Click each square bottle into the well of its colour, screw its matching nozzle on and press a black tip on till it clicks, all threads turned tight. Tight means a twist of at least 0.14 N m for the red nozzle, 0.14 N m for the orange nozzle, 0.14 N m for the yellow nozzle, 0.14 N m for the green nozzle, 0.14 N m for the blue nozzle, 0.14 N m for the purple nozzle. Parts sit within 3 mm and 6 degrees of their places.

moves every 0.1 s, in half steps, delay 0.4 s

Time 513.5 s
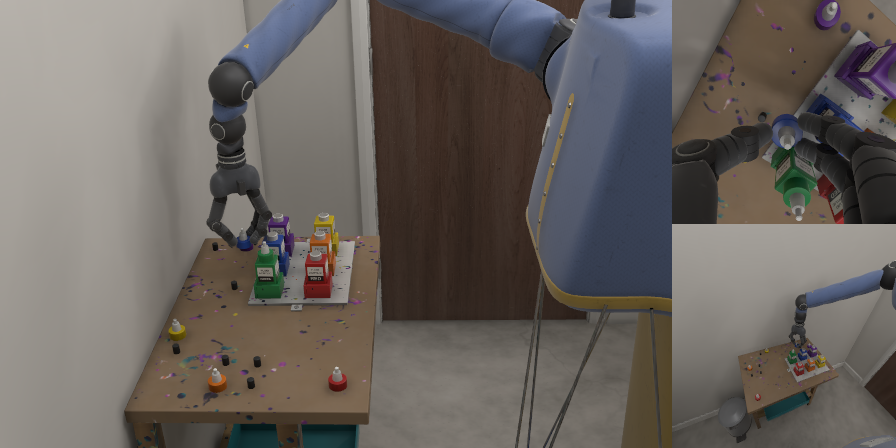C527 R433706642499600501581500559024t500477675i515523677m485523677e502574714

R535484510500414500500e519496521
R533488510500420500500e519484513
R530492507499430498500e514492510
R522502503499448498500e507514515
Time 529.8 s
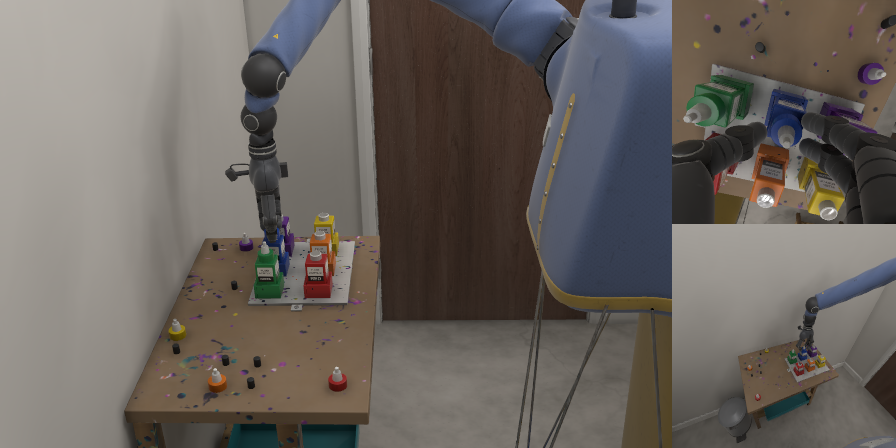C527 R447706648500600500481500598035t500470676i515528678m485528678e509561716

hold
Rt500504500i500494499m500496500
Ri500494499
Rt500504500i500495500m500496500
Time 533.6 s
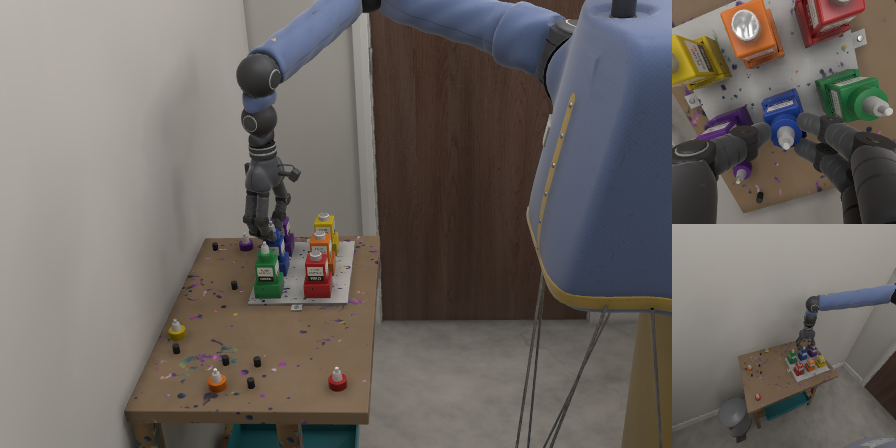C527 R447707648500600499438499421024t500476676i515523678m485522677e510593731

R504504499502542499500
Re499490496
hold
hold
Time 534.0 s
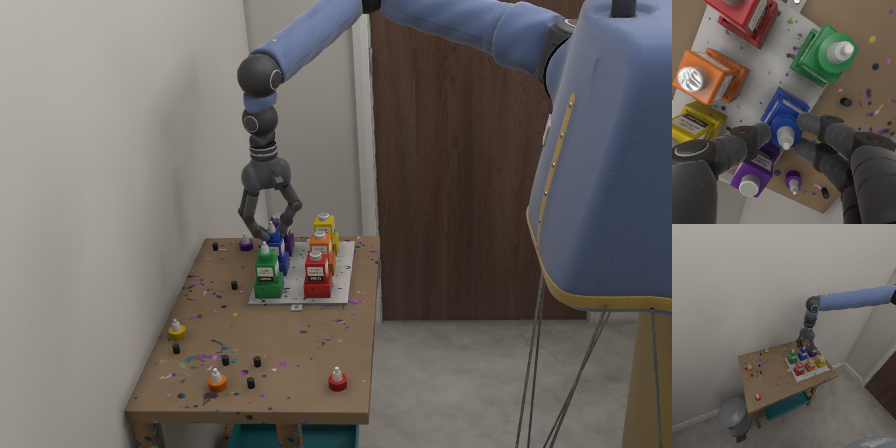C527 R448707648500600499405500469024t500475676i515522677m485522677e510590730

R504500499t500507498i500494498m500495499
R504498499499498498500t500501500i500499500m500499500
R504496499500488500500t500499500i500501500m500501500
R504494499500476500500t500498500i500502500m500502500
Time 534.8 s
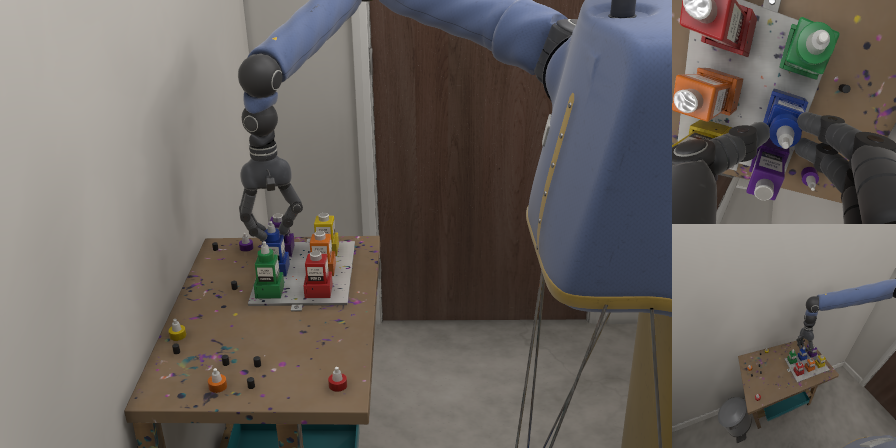C527 R448707648500600499402500479028t500473676i515525678m485524677e510584728

R500498500500402500500
R500496500500402500500
R502498499500400500500e499482492
R499496498501400502500
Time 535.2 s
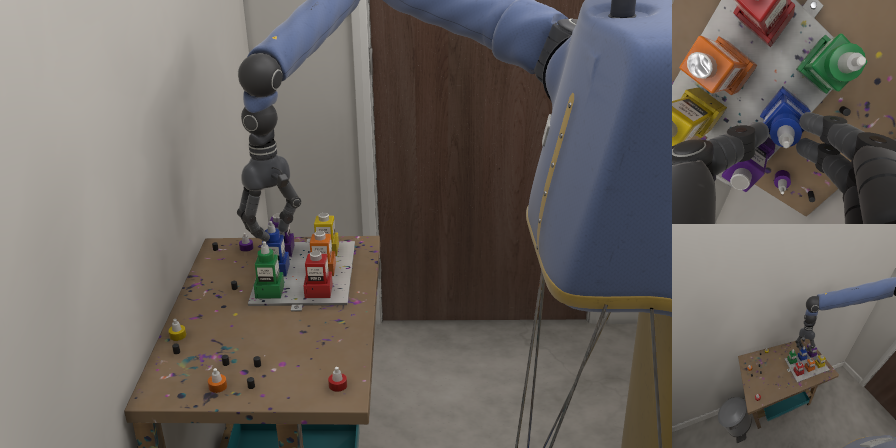C527 R447707648500600499425500434031t500472676i515526678m485525677e510580727

R501496497501400502500e495482485
R501496496500400500500
R499498498500400500500e496480487
R499498498500402500500
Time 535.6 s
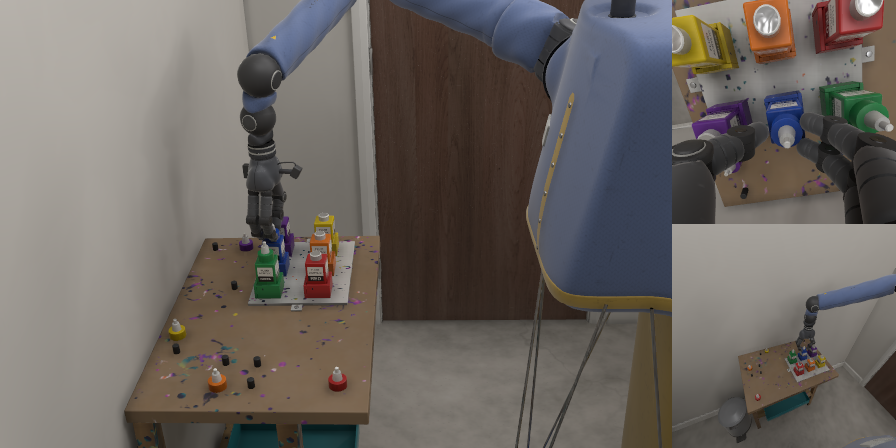C527 R447707649501600500479500402031t500472676i515526678m485525677e510577726

R501496497501402502500e498478486
R501496496501400502500m500500499
R503498495500400500500e497480484
R501498497500400500500
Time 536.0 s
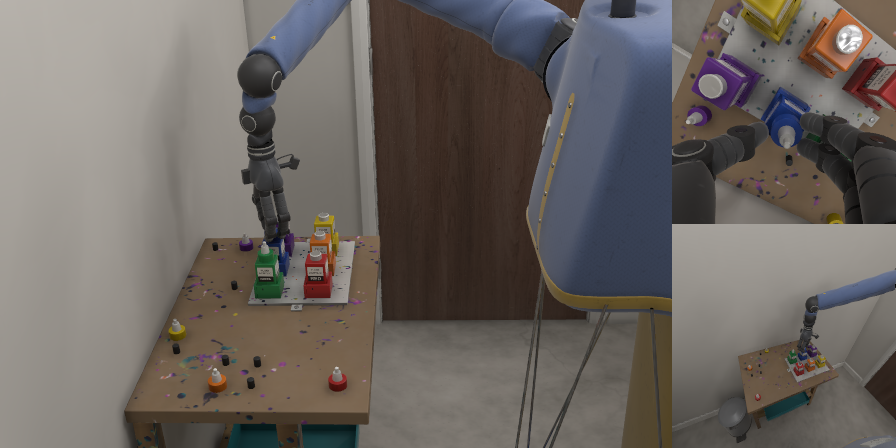C527 R447707648501600500549500413031t500472676i515526678m485525677e509573723

R501496497500400500500e497478484
R503496497500400500500
R503496495500400500500e496478482
R503498497500400500500
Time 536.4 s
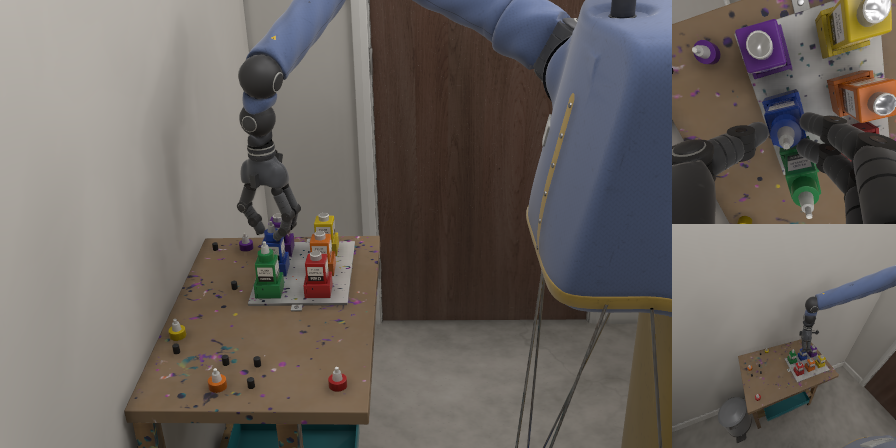C527 R446707648500600500597500476031t500472676i515526678m485525677e509566719

R503496495500402500500i500501500m500501501e499478484
R503496495500402500500t500499500i500502500m500502501
R503496497500400500500e498476482
R503498497498400501500t500499500
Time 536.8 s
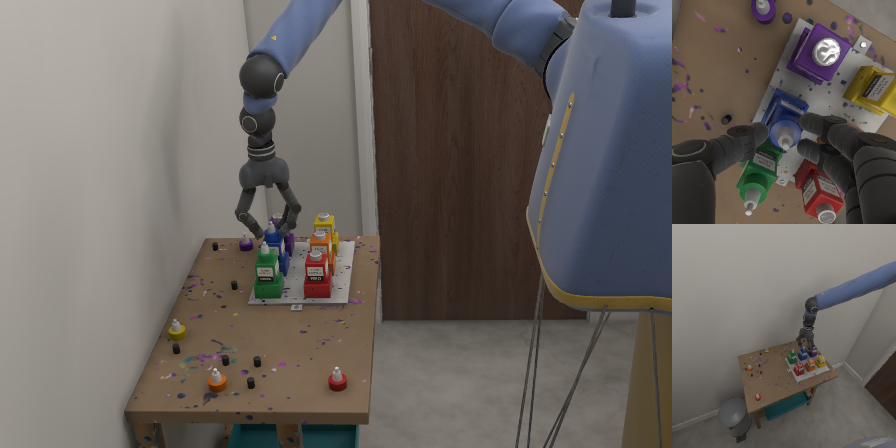C527 R447707648500600500588499547031t500472676i515526678m485526677e508561715

R504498499498402501500t500499500
R506498498500406500500e499516511
R504496499501416502500e502550539
R504498499500448500500m500501500e502550539
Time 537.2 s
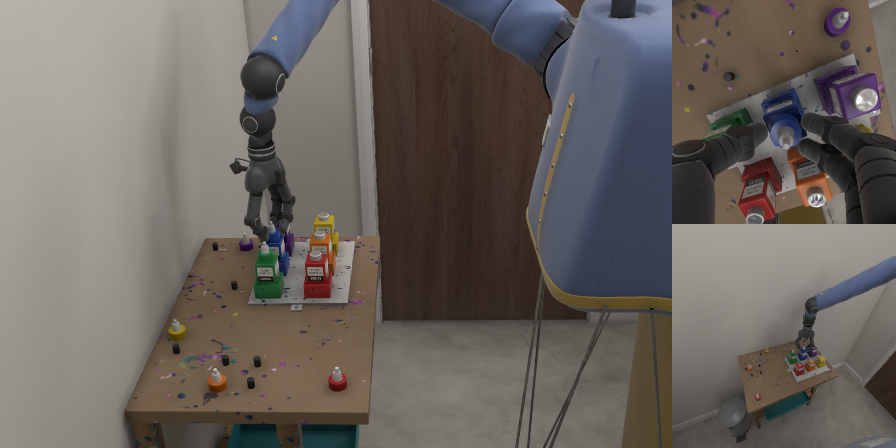C527 R447707647500600500534500594034t500471676i515528678m485527677e508555711

R502498499500480500500
hold
hold
hold
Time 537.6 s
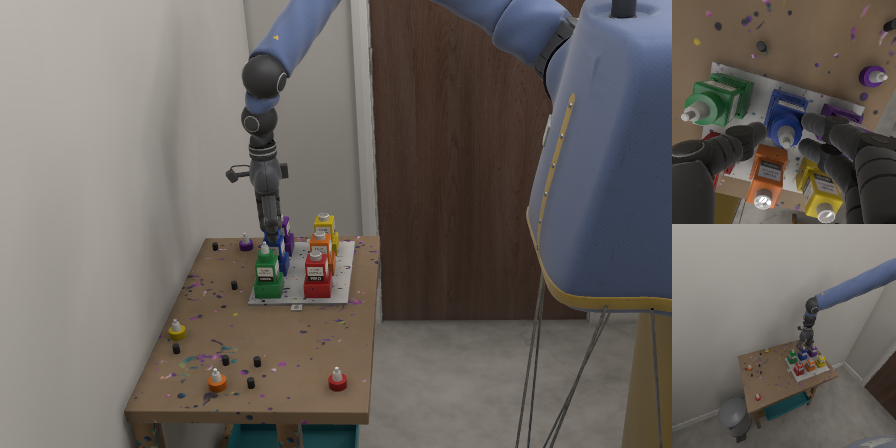C527 R447707648500600500478500598035t500470676i515528678m485527677e509561716

hold
Rt500504500i500495500m500496500
hold
Rt500504500
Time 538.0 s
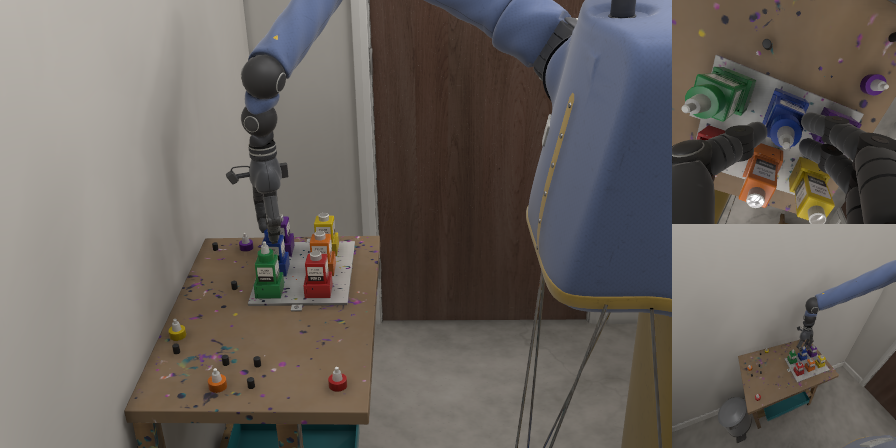C527 R447707647500600500477500597035t500470676i515528678m485528677e509561716

Rt500499500i500495500m500496500
Rt500499500i500501500
Rm500496501
Rt500506498i500496498m500498499
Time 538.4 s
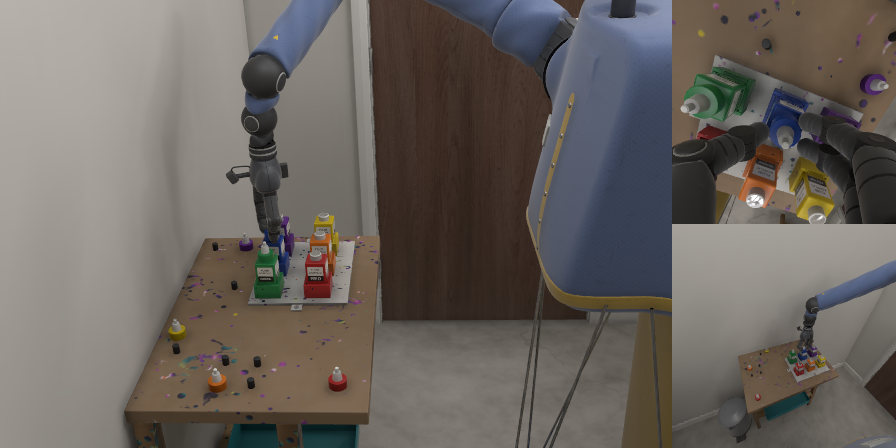C527 R447707647500600500477500597028t500473677i515524678m485525677e509561716

Rt500511497i500491498m500494498
R501498497500512500500t500508498i500493498m500496498e499528515
R501502497500538500500t500508498i500493498m500494498e498570539
R502506499500564500500t500509497i500492497m500492497e498586547
R500506500500584500500t500510496i500490497m500491497
R500506500500596500500t500513496i500489497m500490497
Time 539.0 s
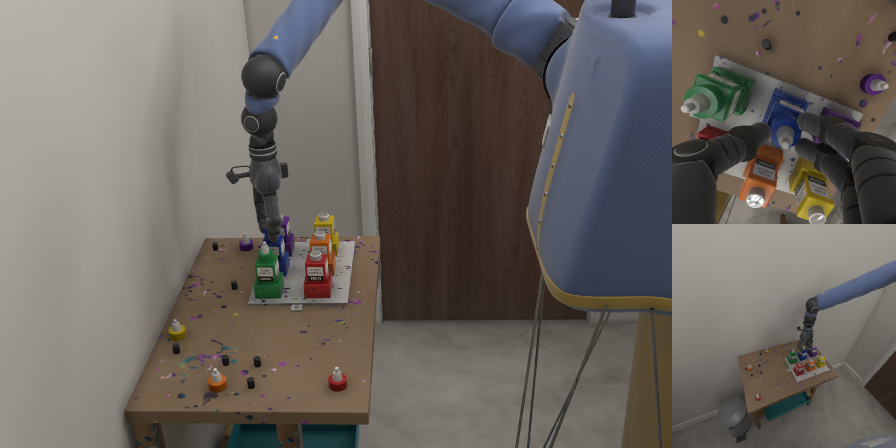C527 R447707647500600500480500598025t500475676i515523678m485523678e509562717

R499506498502600499500t500515495i500488497m500489497
R500506500502600499500e496530508
R500506500500600500500
R500504500500600500500e502524512
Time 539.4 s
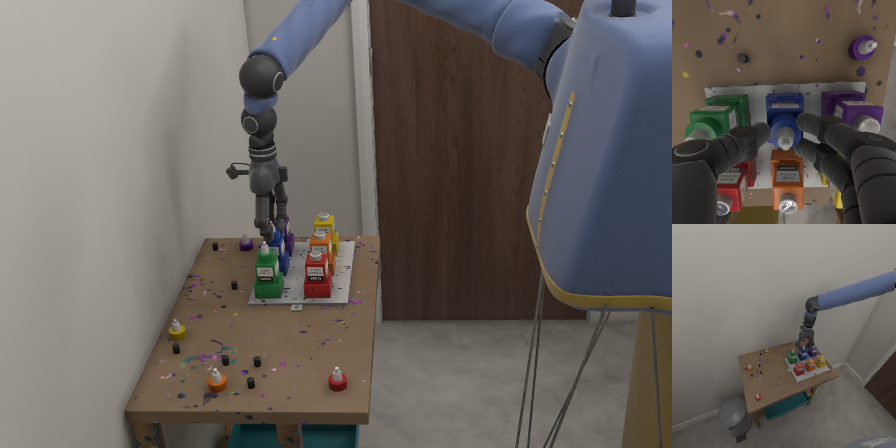C527 R447707647500600500526500596025t500475676i515522677m485522677e509573723

R501504502500598500500
R503506501500594500500e499512503
R503506501500594500500
R503504501502598499500e500516506
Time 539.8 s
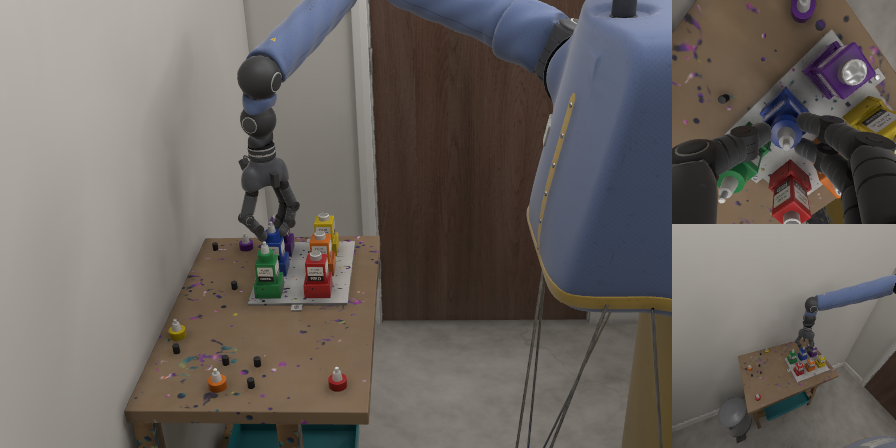C527 R447707648500600500584500555024t500476676i515522677m485523677e509579725

R503506501502600499500
R503506501500600500500e501524508
R503504501500602500500
R504504501500602500500
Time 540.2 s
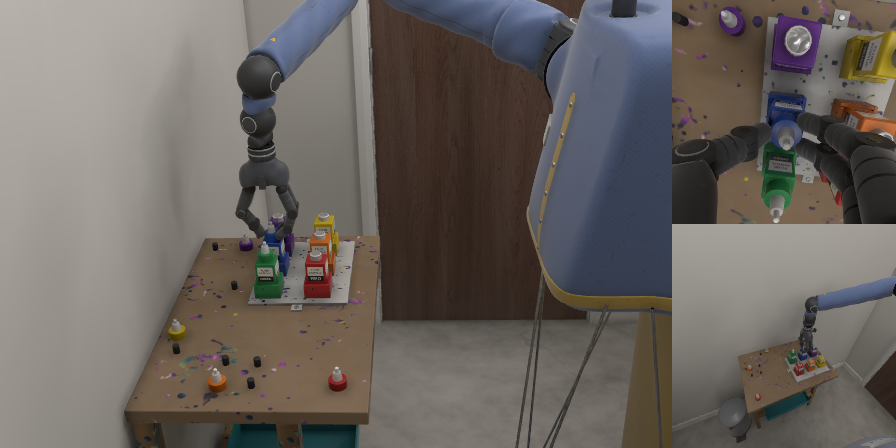C527 R447707648500600500599500489024t500476676i515522678m485523677e509581726

R504506501502600499500e501526510
R504504501502600499500
R504504501502600499500e500522506
R504506499500600500500
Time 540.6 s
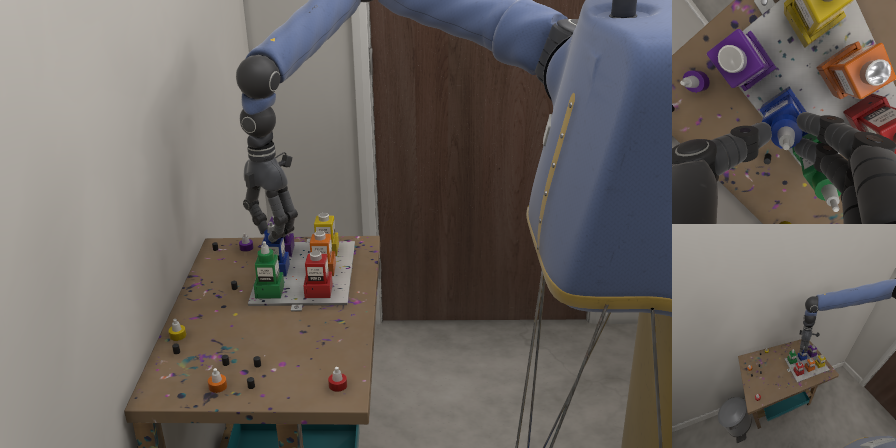C527 R447708648500600500559500420024t500476676i515523678m485523677e509586728

R504506499500598500500e501510504
R504504499500588500500e501486497
R504504499502576499500
R504504499502562499500e501500502
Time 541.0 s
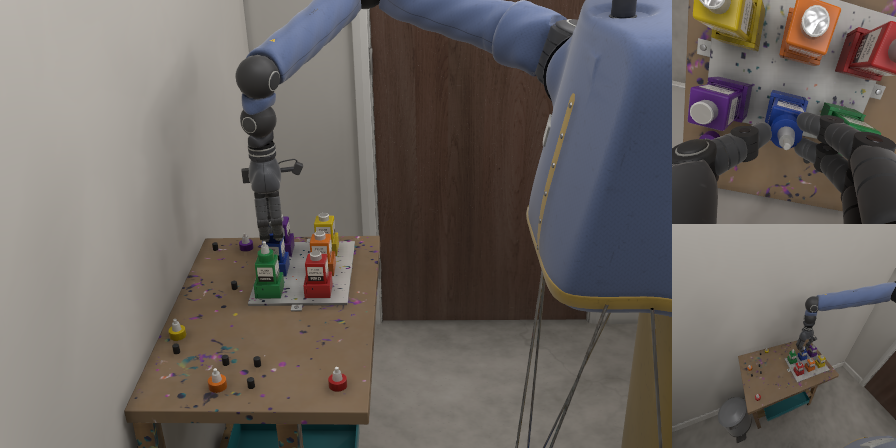C527 R447708648500600500492500400024t500476676i515522678m485522677e510590730

R504506499500552500500e499496498
R504504499500542500500
R504504499500536500500
R502506499500530500500
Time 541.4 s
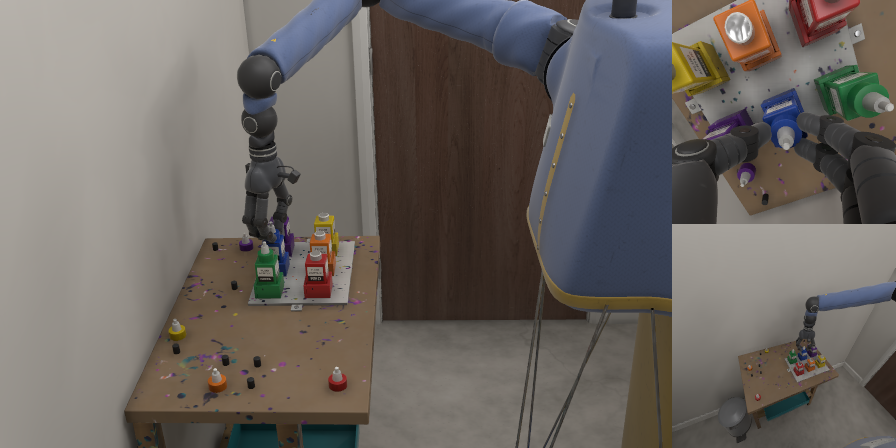C527 R447708648500600500440500420024t500476676i515522678m485522677e510588729

R502504499502526499500
R504504499502520499500
R504504499500514500500
R502504499500510500500
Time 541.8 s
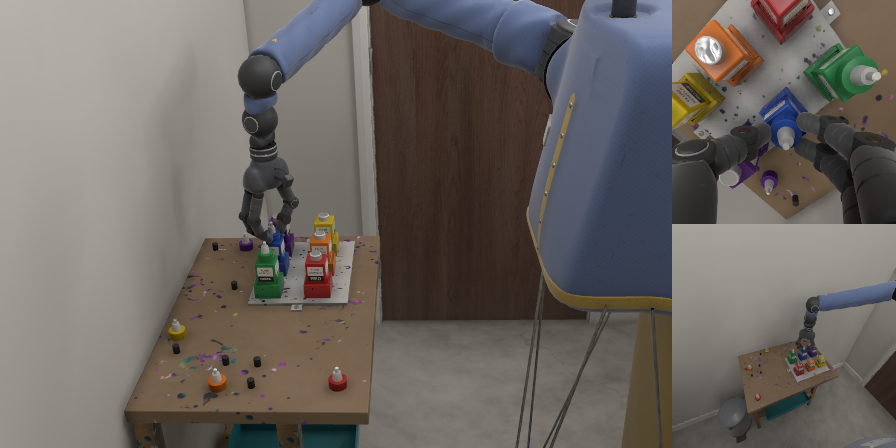C527 R448708648500600499421499439024t500476676i515522678m485522677e510587729

R502504499500510500500
R502504499502510499500e497502499
R502504499502510499500
R502504499500510500500
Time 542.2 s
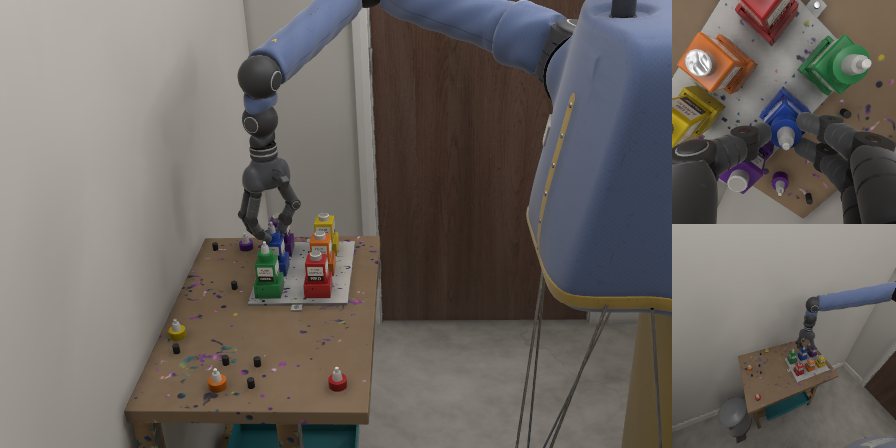C527 R448708648500600499415500447024t500476676i515522678m485522677e510588730

R504504499500510500500
R504504499500510500500
R502504499500508500500
R502504499500508500500
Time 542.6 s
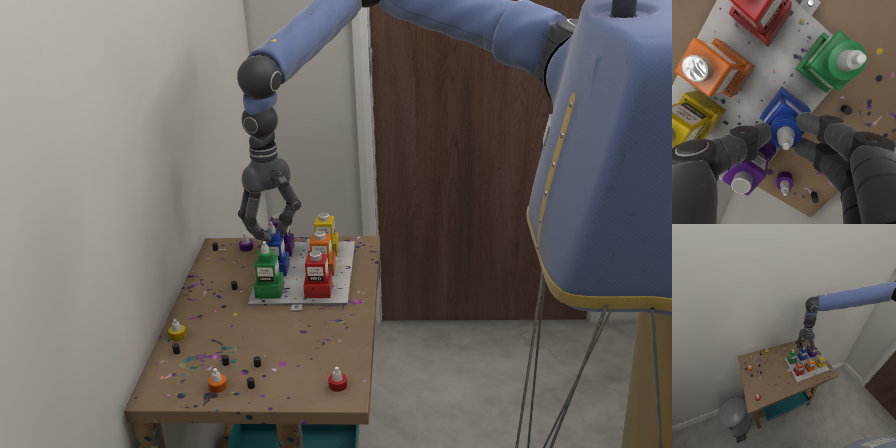C527 R448708648500600500412500453024t500476676i515522678m485522677e510588729

R504504499502508499500
hold
hold
R502502499t500512496i500489497m500492498e499496498
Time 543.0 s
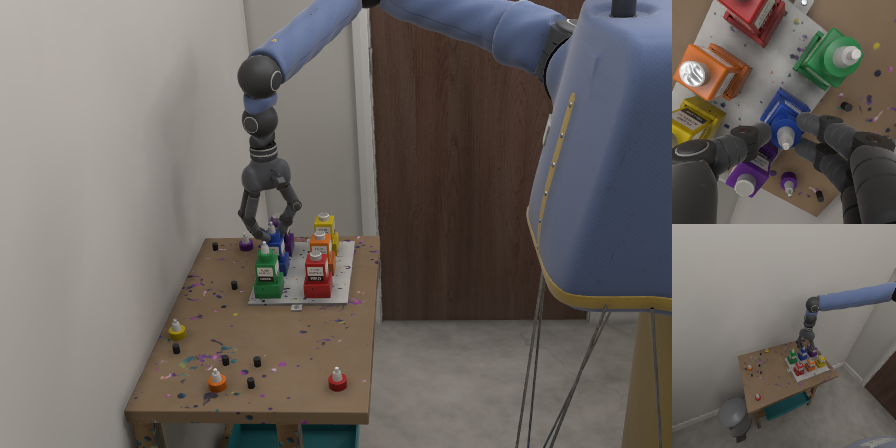C527 R448708648500600499410500457024t500476676i515522678m485522677e510588730

R502498499t500505498i500495498m500496499e501482496
R502496499t500499500i500501500m500501500e500478494
R502492499t500498500i500502500m500502500e500480494
R502480499t500497500i500503500m500503500e504480499
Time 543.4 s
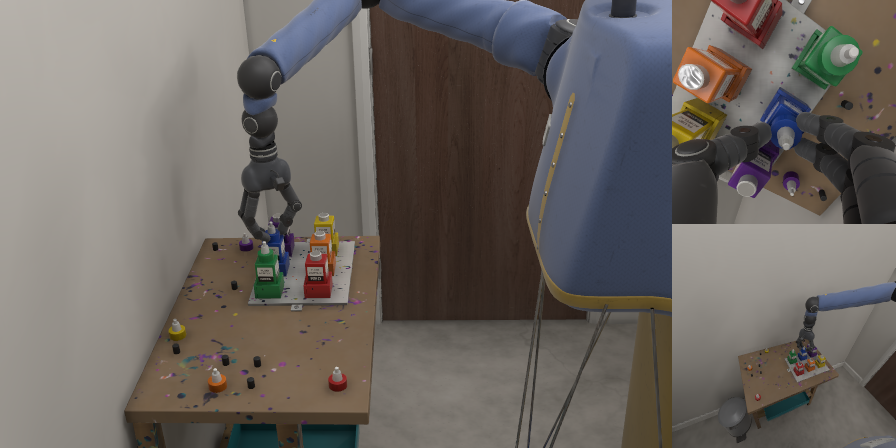C527 R448708648500600500409500459024t500476676i515522678m485522677e510588729

R502466499500500500500t500497500i500504500m500504500e506480500
R501446502500496500500t500490500i500512500m500510500e511474503
R495440510500488500500t500488500i500514500m500513500e514474504
R478466535500468500500t500490500m500511500e516484510
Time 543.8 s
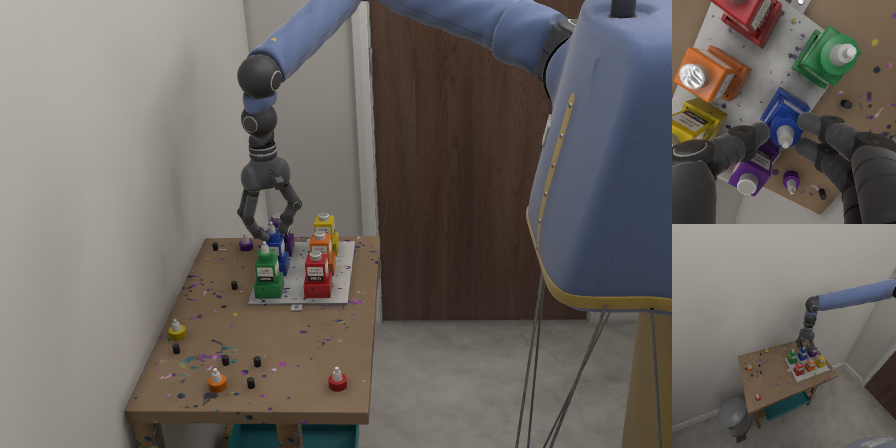C527 R447707648500600500409500459028t500473676i515524678m485524678e510584728

R462500557500448500500i500506500e513498513
R453526570500440500500m500503500
R453534570500438500500t500499500
R457542567501440502500e499532511
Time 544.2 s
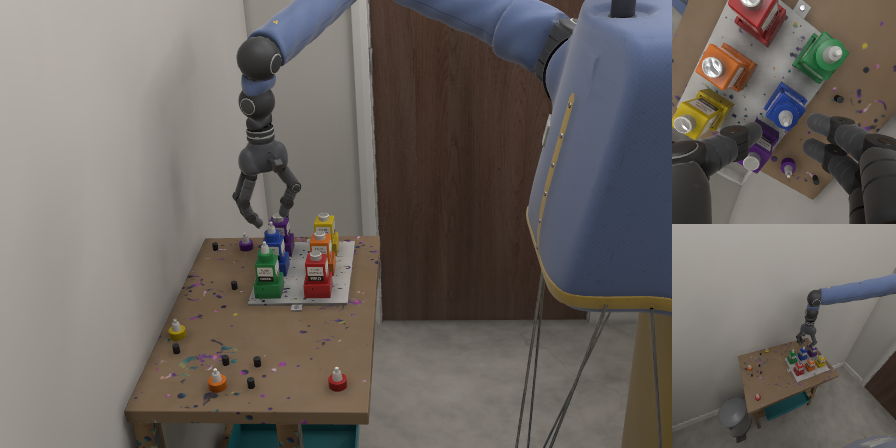C527 R446697650500600499412500453049t500463676i515536678m485535678e512578728

R460546564501442502500
R462548563503444501500
R462548559503446501500
R471546541501460502500
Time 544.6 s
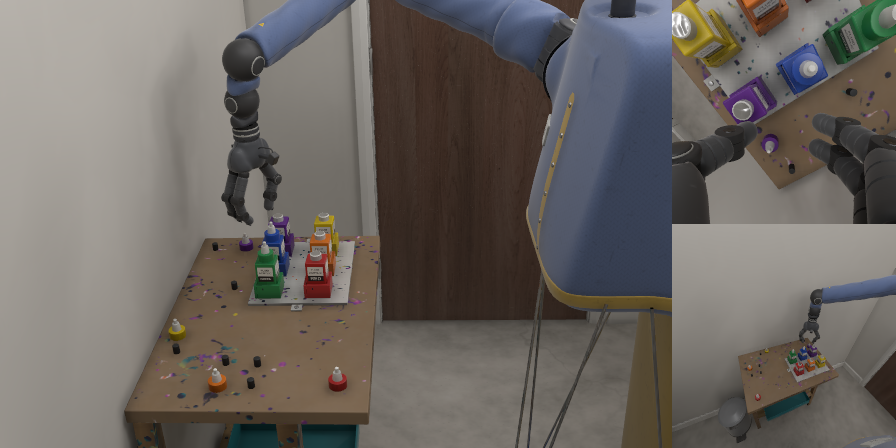C527 R435704667501600499444500417057t500460676i515539678m485539678e514580731

R485540524501476502500
R495528510501488504500
R499518503501494502500
R502506499
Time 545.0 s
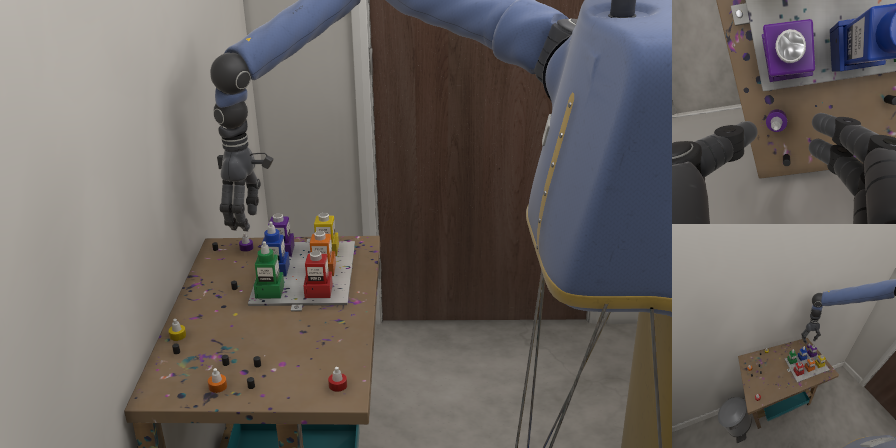C527 R428714678502600500475500403057t500460676i515539678m485539678e513584731

R501500497
hold
hold
R501520502t500503500i500496500m500496500e492512494
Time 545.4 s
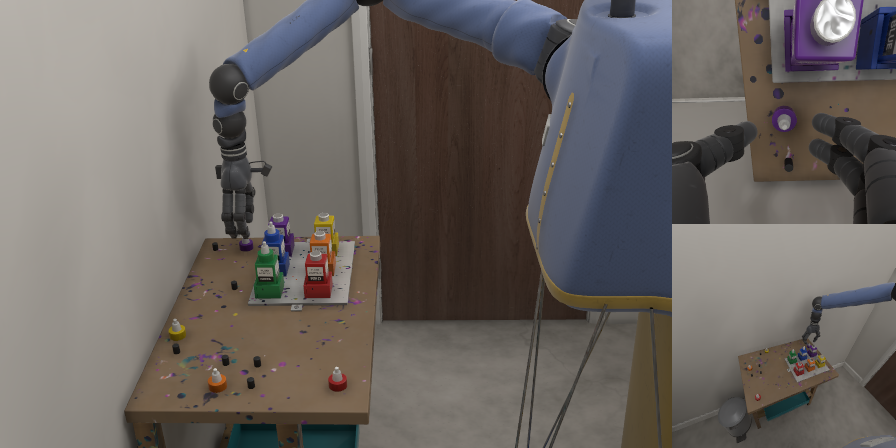C527 R426720681501600500484500401057t500460676i515539678m485539678e511588731

R501544502t500511500i500488500m500489500e489536497
R500548500m500489500e494558508
R502538499t500511500i500488500m500489500
R504524499t500511500i500489500m500489500
R503510497t500502500i500498500m500499500
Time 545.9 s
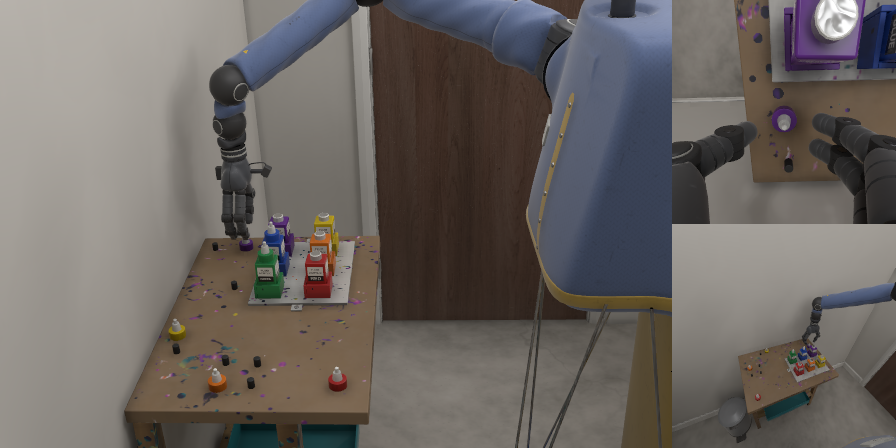C527 R426723681501600500483500401054t500461676i515538678m485538678e510590730

Rt500506498i500495498m500495498
Rt500511496i500491497m500492497
R501500497t500515494i500488496m500488496
Rt500514495m500490497
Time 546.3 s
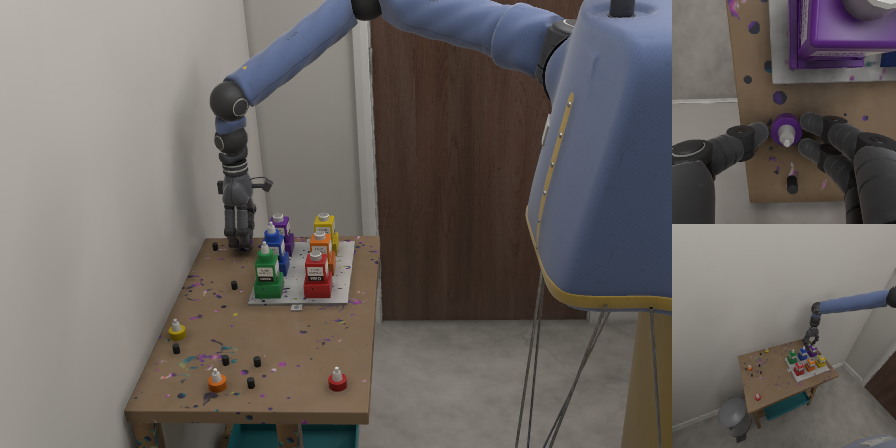C527 R426731682501600500483500401029t500473676i515525678m485526678e510596731

Rm500489497
R501496497i500489497
hold
hold
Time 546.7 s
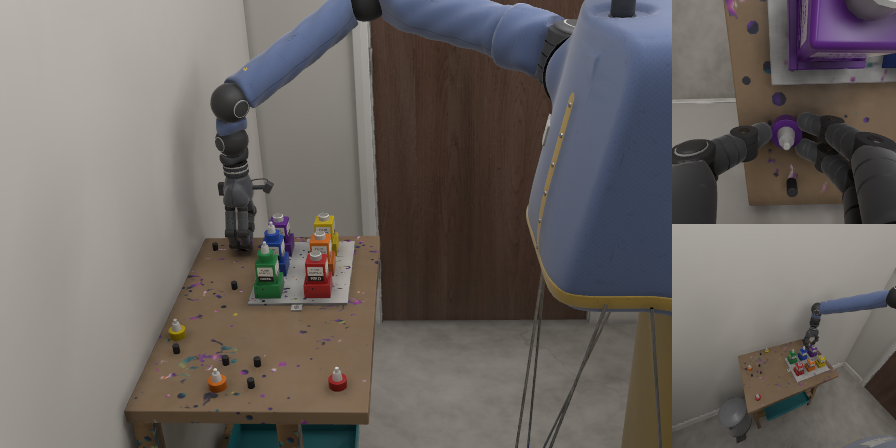C527 R426731681501600500483500401024t500476675i515523677m485523677e510597731

R503482497501496502500
R505468496501490502500
R507452496500474500500
R513446494502454499500
R516438491502432499500e507454496
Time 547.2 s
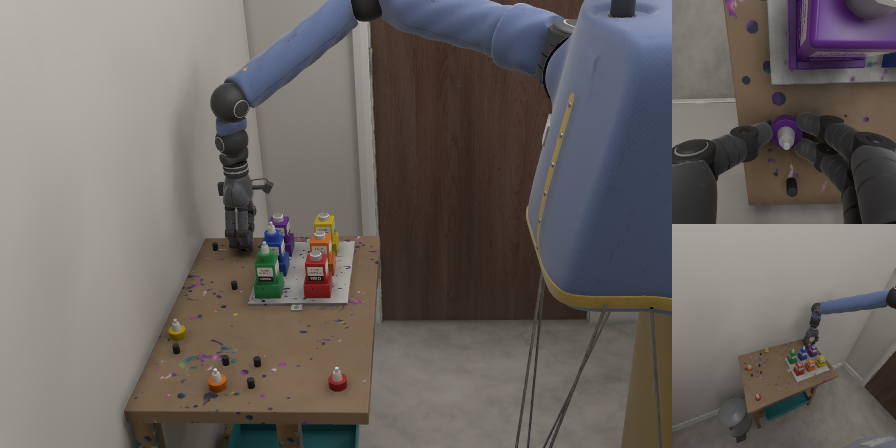C527 R426731681501600500484500401024t500476675i515522677m485523677e510596732

R522438489500418500500e511446496
R522440489499412498500e512454498
R523446488499412498500e513482506
R522458489500410500500e511494509
